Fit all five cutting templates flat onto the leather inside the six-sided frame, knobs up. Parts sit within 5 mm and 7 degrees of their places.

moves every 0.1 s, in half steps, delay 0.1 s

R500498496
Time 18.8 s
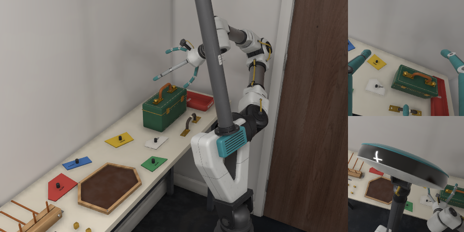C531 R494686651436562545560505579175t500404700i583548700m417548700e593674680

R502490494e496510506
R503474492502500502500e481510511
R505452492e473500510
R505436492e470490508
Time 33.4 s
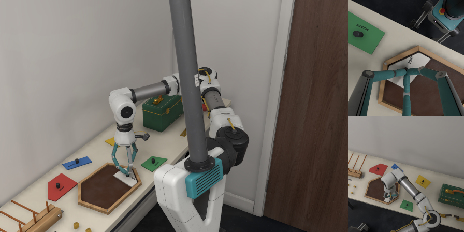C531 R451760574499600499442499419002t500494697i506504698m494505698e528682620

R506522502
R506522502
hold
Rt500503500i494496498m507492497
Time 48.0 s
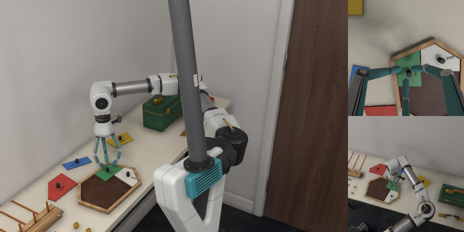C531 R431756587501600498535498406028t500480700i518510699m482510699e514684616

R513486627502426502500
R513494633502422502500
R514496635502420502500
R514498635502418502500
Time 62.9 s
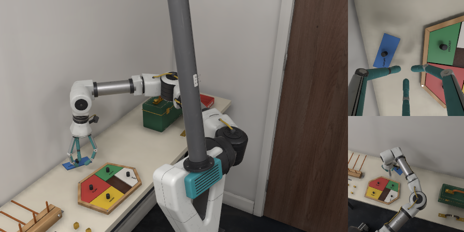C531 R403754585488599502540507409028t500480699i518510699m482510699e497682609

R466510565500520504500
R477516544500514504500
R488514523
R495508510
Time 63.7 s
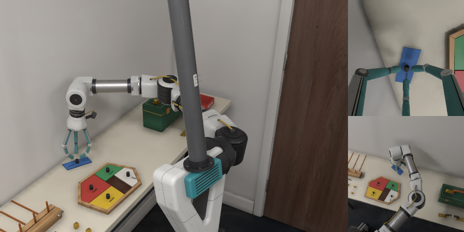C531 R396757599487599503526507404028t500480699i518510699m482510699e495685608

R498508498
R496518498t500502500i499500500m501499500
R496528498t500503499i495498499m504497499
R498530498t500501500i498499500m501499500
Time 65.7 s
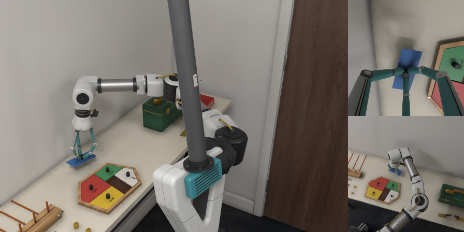C531 R404755593486599499556507417009t500489699i509505699m491506699e500685611

R578496440500412498500
R578498440500412498500
R578498438500412498500e543508517
R578498438498412498500
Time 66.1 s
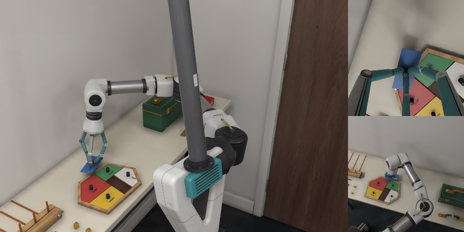C531 R417755583488599493589508454009t500489699i509505699m491506699e509687615

R578498438498410498500
R576498439498412498500
R576498439500412500500
R574498441500416500500
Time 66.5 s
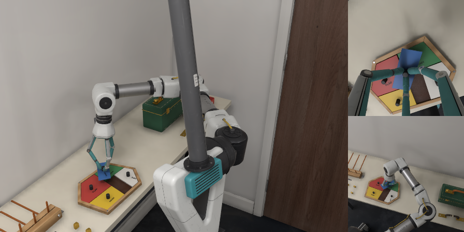C531 R428755574493599488600507496009t500489699i509505699m491506699e515688617

R566500447500424500500
R557506454500434498500
R544516465500450498500
R530522474498466498500
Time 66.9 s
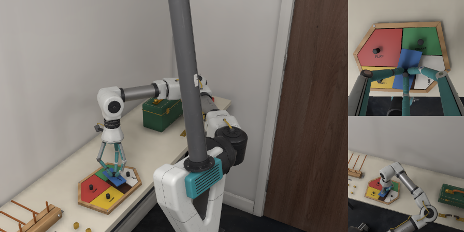C531 R441755565499599487590507543009t500489699i509505699m491506699e519689618

R517518483498480498500
R507510491e504502502
hold
hold
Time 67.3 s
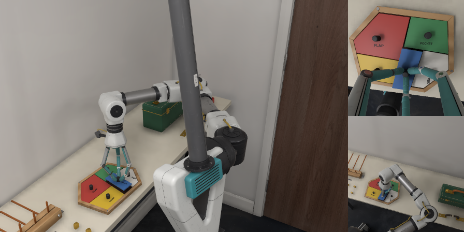C531 R444758562501599486584507554009t500489699i509505699m491506699e519691618

hold
hold
R502504498504500502500
R502510498506500504500
R502516498506500504500
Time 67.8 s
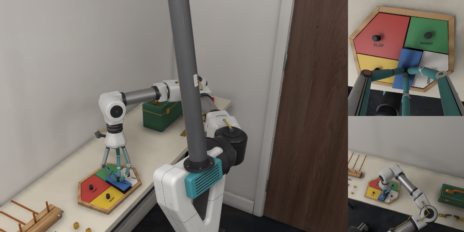C531 R444759562501599486584507554009t500489699i509505699m491506699e519691618

R502518498
R502516498502500502500
R500514498
hold
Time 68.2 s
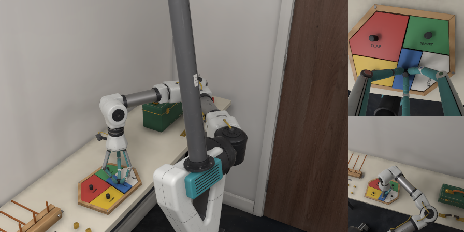C531 R444762562499599489584507554009t500489699i509505699m491506699e519692618

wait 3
R500500496t500504499i494496498m505496498
R500502496t500501500i500500501m500500501
Rt500499500i501500500m499501500
Rt500498500i501501500m499501500
Rt500498499i502501499m498501499
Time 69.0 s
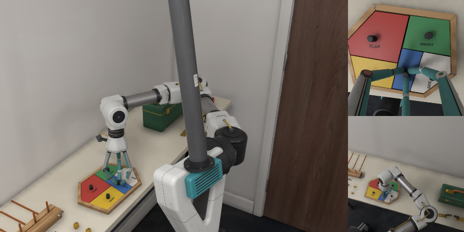C531 R444763563499599489584507554011t500488699i509506700m489506700e519692619

R502498498t500501500i500499500m501499500
R502486498t500495500i506503500m496502500
R502468498t500496501i507504501
R506442496494500500500t500490500i511506500m491505500
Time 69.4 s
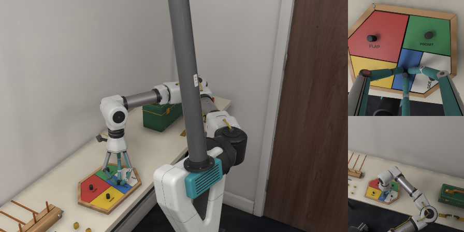C531 R444763563499599489584507554013t500486699i510506699m488507699e519692619

R514422495486500503500t500498500i503502500m497502500
R531406492471500510500t500494500i505503500m494503500
R549402490457500517500i502501500m497502500
R563408488448500528500t500490500i507504500m492505500
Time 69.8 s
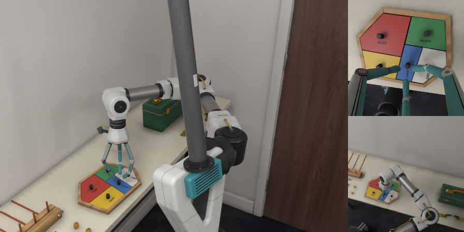C531 R446752562497598482584512553030t500479699i519511699m481511699e524690620

R567420487449502538500t500498500i502501500m498502500
R569434485453506547500t500494500i506503500m494503500e700546492
R567444483462508553500t500498500i503502500m497501500
R565456481470510556500t500491500i508504500m492504500
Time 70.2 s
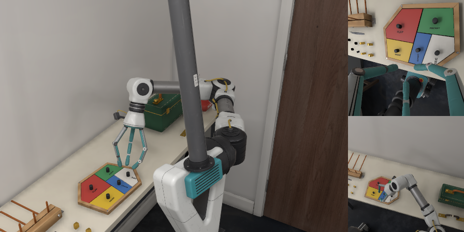C531 R454739559482589458580538547043t500472699i524514699m476514699e551696622

R559464480478512556500t500498500i502501500m498501500
R549476483486512551500t500494500i506503500m495503500
R541482483491512543500t500495500i504503500m496503500
R531490486496510534500
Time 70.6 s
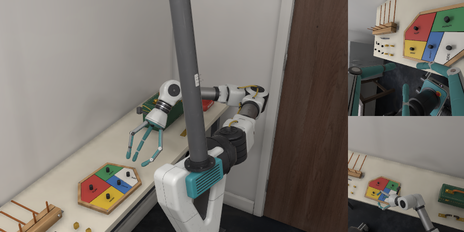C531 R463731555454571447565568534056t500466699i530517699m470517699e583700613

R521494488498508526500
hold
R506498496i501500500
hold
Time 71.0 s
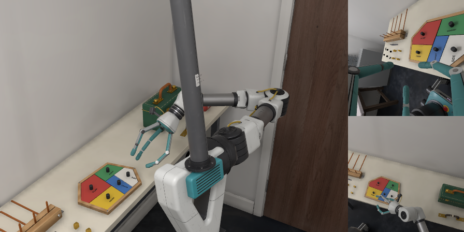C531 R467729553438559448552581528066t500460699i534520699m466520699e599698604

hold
R500498496
hold
hold
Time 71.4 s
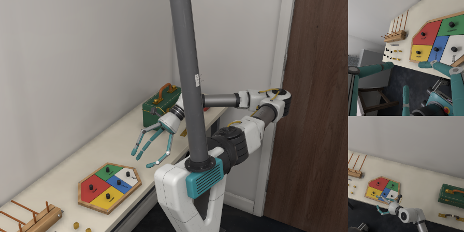C531 R467728553437558448551581528066t500460699i534520699m466520699e600698604

hold
hold
hold
hold
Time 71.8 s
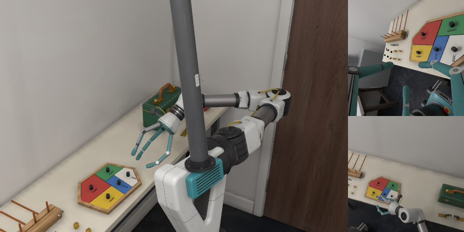C531 R467729553437558448551581528066t500460699i534520699m466520699e600698604

hold
hold
hold
hold
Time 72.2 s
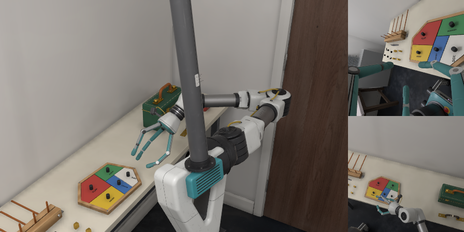C531 R467729553437558448551581528066t500460699i534520699m466520699e600698604

done
